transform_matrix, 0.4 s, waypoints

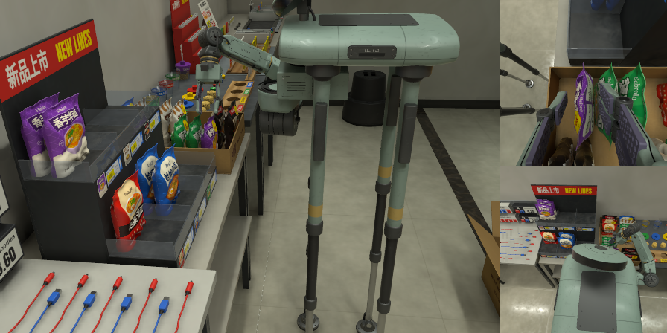R 481 -108 1004, 0 51 -86, 100 0 0, 45. Base. Camera 121 1408 1568, 13 -88 -46, -99 -13 -3
matrix: -0.001 1.000 -0.004 0.481 0.862 0.003 0.506 -0.108 0.506 -0.003 -0.862 1.004; gripper: 0.045
base: 0.000 0.000 0.000

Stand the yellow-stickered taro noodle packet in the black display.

matrix: -0.001 1.000 -0.005 0.480 0.865 0.003 0.502 -0.107 0.502 -0.004 -0.865 0.939
